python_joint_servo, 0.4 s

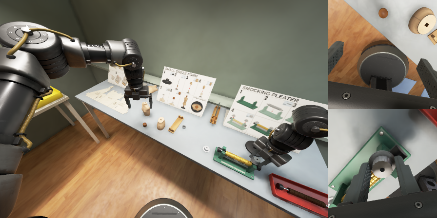R joints 107 73 -123 127 -73 -6 25, 353 -449 854, 0 0 -100, -89 -45 0, 36. L joints 112 13 -114 82 -74 23 158, 584 141 989, 0 0 -100, 0 -100 0, 110. Torso joints 701. Base. Camera 132 1 1401, 72 1 -69, 2 -100 0
right.servo_j([1.861, 1.277, -2.146, 2.216, -1.281, -0.103, 0.429])
right.gripper.move(0.036)
left.servo_j([1.950, 0.226, -1.985, 1.437, -1.298, 0.408, 2.760])
left.gripper.move(0.110)
torso.move(0.701)
base.move(0.000, 0.000, 0.000)

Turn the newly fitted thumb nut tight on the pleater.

right.servo_j([1.894, 1.278, -2.159, 2.226, -1.291, -0.090, -0.416])
left.servo_j([1.960, 0.226, -1.983, 1.434, -1.305, 0.419, 2.756])
torso.move(0.695)
